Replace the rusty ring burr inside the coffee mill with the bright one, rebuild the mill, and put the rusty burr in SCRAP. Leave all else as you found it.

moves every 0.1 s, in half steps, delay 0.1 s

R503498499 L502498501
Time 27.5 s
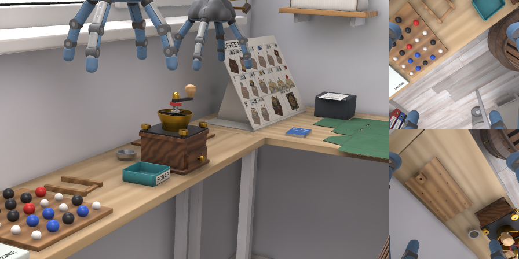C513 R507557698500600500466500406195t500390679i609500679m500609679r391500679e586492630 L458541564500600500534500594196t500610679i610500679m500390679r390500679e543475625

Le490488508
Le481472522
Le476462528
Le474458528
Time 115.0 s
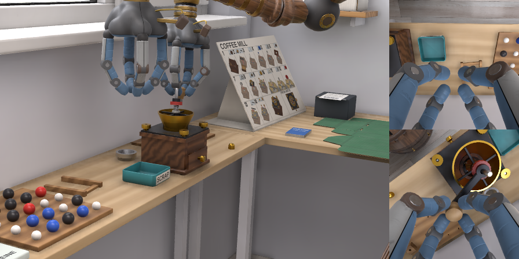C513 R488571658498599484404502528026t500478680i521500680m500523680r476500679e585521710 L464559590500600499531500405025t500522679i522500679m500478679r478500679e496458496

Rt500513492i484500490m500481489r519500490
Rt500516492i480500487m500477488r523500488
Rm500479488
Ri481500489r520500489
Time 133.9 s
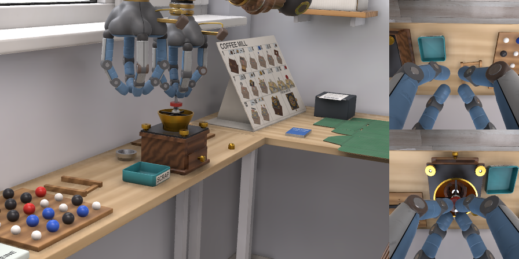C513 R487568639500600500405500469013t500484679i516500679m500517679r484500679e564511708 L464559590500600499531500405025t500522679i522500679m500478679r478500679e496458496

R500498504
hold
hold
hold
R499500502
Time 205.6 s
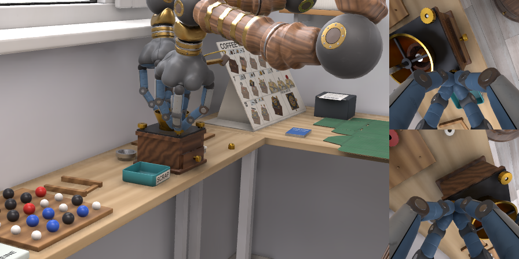C513 R479584658507597476501476403004t500487677i512500681m499511679r485499678e567508719 L488584620492596527600507503005t500512678i509499677m499487679r490500678e565530526

R501482498497476507500t500501499i491499494m501495496r502501497 L504482511503478493500t500491495i490501494m501516491r514501492e490498502
R502474501500528496500t500505498i487500492m501491494r507500495 L504474506498528504500t500490495i489501494m501517490r517501490e458484476
R506472505503572488500t500507497i486501492m501491493r509500495 L502468501496570514500t500490494i488501493m501518489r519500488
R510470507506590487500t500506497i486501492m502490494r509500495 L501466494493590515500t500489494i487500492m501518489r518500489
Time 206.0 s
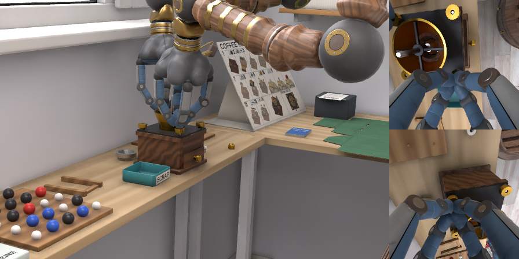C513 R478580658505597475493476403001t500487677i510499679m498508677r485500677e570509719 L488580621495596526600507495003t500512678i508500676m499489679r490500679e557526522

R507464508506592487500t500506496i485501491m502489493r510500495 L501464489494592513500t500489493
R505466509504594486500t500507496i484501490r511501494 L498464490496594514500
R504472506502598486500t500508496i483501489m502487492r512501494 L497470492498598514500
R505482504501576489500t500505498i486501492m501490494r508501496e515518478 L497480497499576511500t500495497i495501497m500510494r510500494
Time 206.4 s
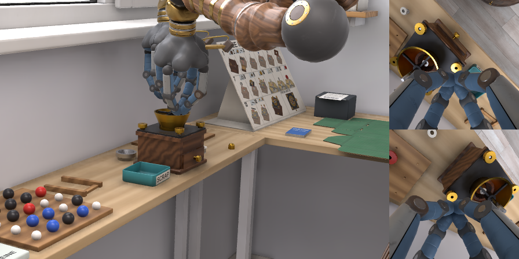C513 R479573660498597477435482427000t500488676i510499679m498508677r486499676e578516713 L488573619501597523576514436003t500511678i508500676m499489679r490500679e536514512

R504492502500534496500t500499500i495500497m501499499r499501500 L501492498500534504500t500499499i501501500m500504498r504499498
Rt500499500 Lt500499499i501502500r504500498
R504500502500500500500t500499500 Lm499504498
Rm501498499
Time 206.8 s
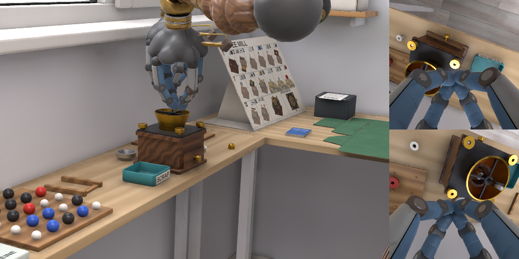C513 R479571660496597478418484445003t500487677i510499679m498509678r484499677e579517712 L488571618503597522557516419006t500513679i510500677m500488679r489501679e532511510

Ri495499497
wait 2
Rr502501500
Rm500498499
hold
L504500502501506503500
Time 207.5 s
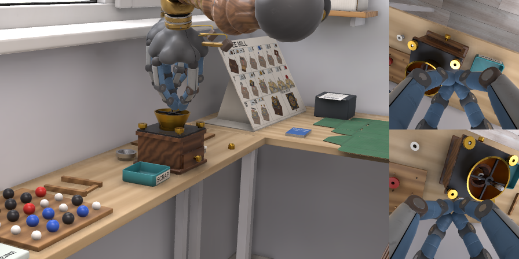C513 R479571660496597478418484445004t500486677i511499679m498509678r484499678e579517712 L488572618503597522557517419006t500513679i510501677m499488679r489501679e533511510

R503504499499500497500 L503504503503528508500
R501510498 L503508503502548514500
R501510498499500497500 L502510501503554517500
R502514496498500495500r502501499 L505514504502560519500
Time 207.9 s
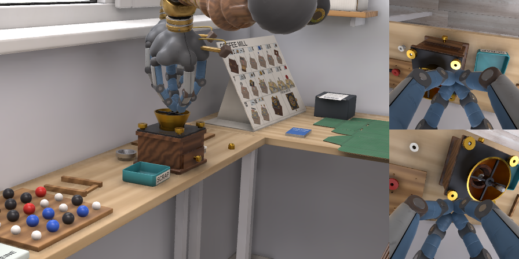C513 R479574660499597477417486445004t500486677i511499679m498509678r484499678e578517712 L488574619501597524523523405006t500513679i510501677m499488679r489501679e528506507

R501526494497498492500 L506526507503578528500
R500536491496496489500 L507536510503596537500
R500532491497496492500t500501500 L505532509502604538500
R501526494498498495500 L506526507500596533500
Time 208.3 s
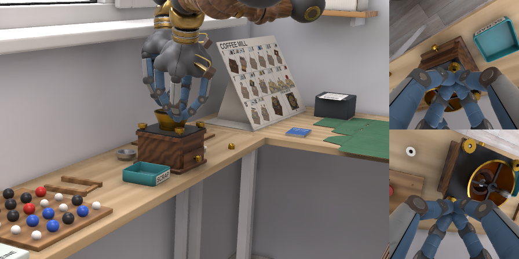C513 R479580658505597476418490444004t500486677i511499679m498509678r484499678e573515710 L488580621494596526456521412006t500513679i510501677m499488679r489501679e516494503

R501526498499498497500m501498499 L505526503500556520500
R502526501 L504526502500508504500
R504514500i494500497 L504514500504452486500
Rt500503498i491500495m500495497r504501498 L504510500507412475500t500496498i497501499m500508495r508499495
